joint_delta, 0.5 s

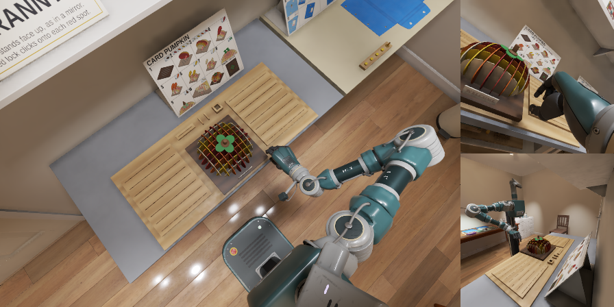R joints 56 87 -118 139 -42 -66 118, 366 -270 124, 48 -5 -88, 87 -8 48, 9, tips 15 30 124, 16 64 126, 6 44 74, -10 40 66, -21 39 60. Torso joints 764. Base. Camera 274 37 1082, 20 -19 -96, -65 -76 1

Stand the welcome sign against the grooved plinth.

R561684649415692932365530t500480500i499520500m500500500r500500499l500500500 T499 B500500500
